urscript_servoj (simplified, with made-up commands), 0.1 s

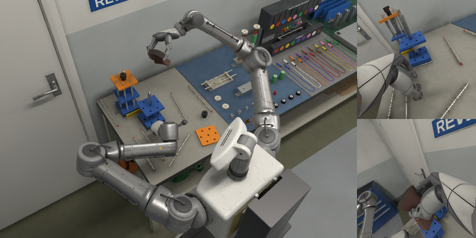R joints 91 63 -50 81 135 -66 33, 665 -128 407, -43 71 -56, 86 51 0, 37, tips 13 19 135, 25 73 136, 7 71 136, -11 71 132. L joints 90 41 -91 137 44 -83 128, 513 -38 60, 1 -23 -97, -100 -3 0, 9, tips 17 -33 122, 18 -68 124, 7 -47 80, -11 -44 71. Torso joints 569. Base. Camera -240 538 1362, 47 -42 -78, -65 -76 1
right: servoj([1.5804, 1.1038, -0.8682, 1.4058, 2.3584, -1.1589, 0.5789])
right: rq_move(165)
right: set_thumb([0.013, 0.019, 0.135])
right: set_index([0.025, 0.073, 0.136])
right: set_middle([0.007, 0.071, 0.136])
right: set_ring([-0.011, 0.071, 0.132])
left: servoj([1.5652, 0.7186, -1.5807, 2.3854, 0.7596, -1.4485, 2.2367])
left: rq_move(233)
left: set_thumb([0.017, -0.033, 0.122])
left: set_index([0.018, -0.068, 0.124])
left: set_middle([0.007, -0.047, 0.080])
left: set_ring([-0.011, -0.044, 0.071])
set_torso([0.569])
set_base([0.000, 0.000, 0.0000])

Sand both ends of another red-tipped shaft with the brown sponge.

right: rq_move(202)
right: set_thumb([0.015, 0.028, 0.135])
right: set_index([0.025, 0.069, 0.135])
right: set_middle([0.007, 0.068, 0.135])
right: set_ring([-0.011, 0.069, 0.132])
left: servoj([1.5481, 0.7966, -1.5763, 2.3636, 0.7421, -1.2747, 2.0280])
left: set_thumb([0.016, -0.032, 0.123])
left: set_ring([-0.011, -0.044, 0.072])
set_base([0.000, 0.000, -0.0003])
